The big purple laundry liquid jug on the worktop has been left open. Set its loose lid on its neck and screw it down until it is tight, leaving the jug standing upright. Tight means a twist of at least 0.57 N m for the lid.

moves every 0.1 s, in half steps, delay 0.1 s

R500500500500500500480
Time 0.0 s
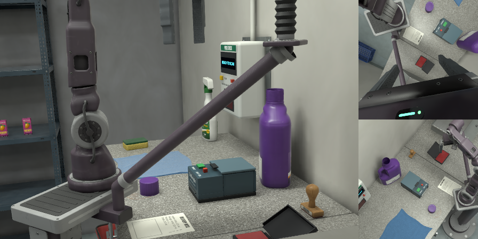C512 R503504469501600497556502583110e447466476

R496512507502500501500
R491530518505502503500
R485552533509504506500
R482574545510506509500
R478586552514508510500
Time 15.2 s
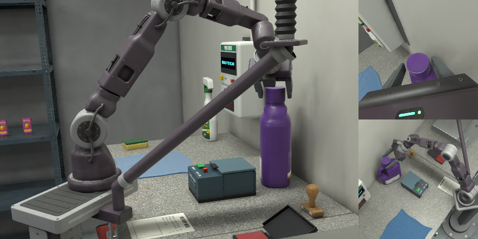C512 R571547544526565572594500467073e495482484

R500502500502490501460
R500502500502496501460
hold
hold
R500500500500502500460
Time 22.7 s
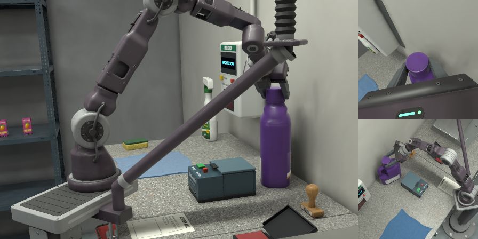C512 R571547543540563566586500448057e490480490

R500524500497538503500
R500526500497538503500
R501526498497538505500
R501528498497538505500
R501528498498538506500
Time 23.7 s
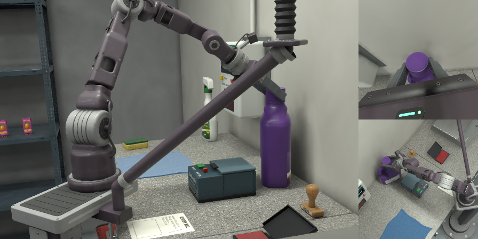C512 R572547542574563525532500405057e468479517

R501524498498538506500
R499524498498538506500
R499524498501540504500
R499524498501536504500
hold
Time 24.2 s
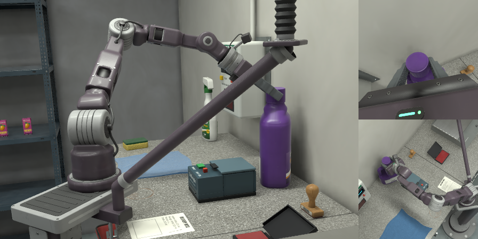C512 R572547541578563499499500400057e459497541

hold
hold
R499528502
R499530502501508504500
R500530500501522504500
R500530500501532504500
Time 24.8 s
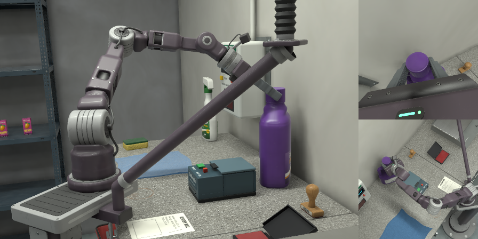C512 R572547541578562494493500400057e458502545

R500530500501526504500
hold
hold
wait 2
R502528499500508506500
R502528499502522507500
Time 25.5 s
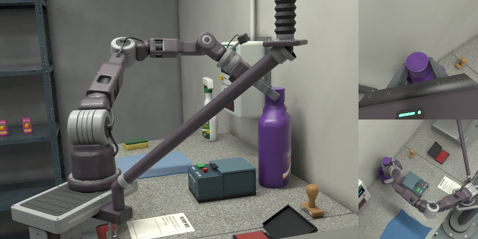C512 R571547541577562485481500402057e459510549

R501528498502534507500
R501528498500526506500
R501528498501514504500
hold
hold
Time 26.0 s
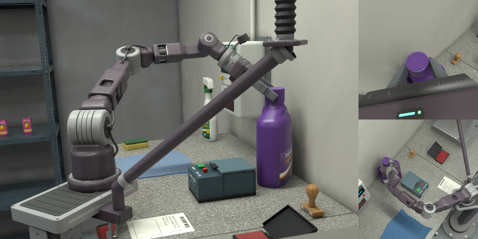C512 R571547541574562474467500406057e462516552

R501514496
R503502497502504507516
R501500496
R501500498
hold
hold
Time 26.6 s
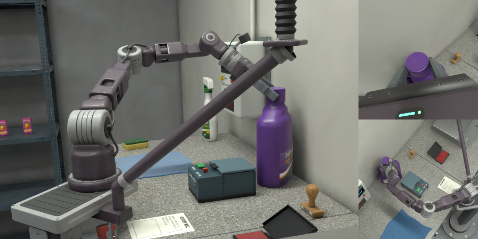C512 R572547541573563473466500406057e463516552

hold
R498498501
R491488504
R479474509500500500537
R461456515
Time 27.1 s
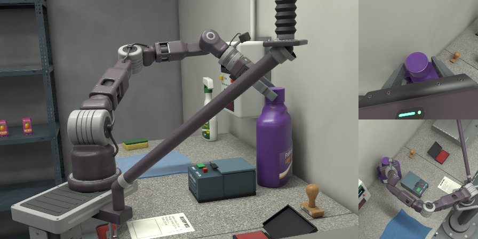C512 R571546541572564473465500406073e463515551

R444440523
R436434524
R438438523
R447450519
R461462515e478494498
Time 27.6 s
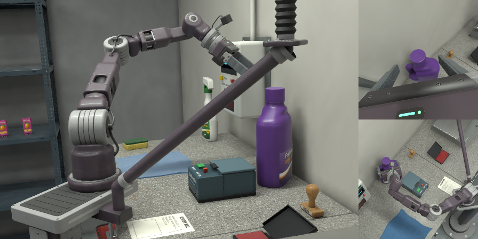C512 R557532547572564473465500406110e453508549

R480480507e489500501
R493494502e498500501
hold
hold
R500500500
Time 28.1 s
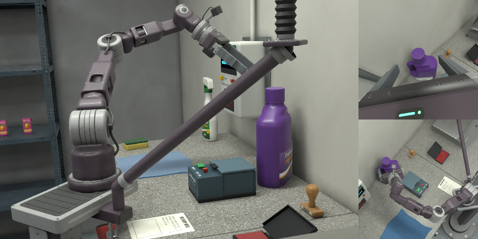C512 R552527549572564473465500406110e449507549

hold
hold
hold
hold
hold
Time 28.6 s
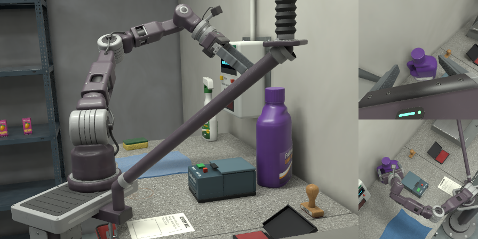C512 R552527549572564473465500406110e450507549

done
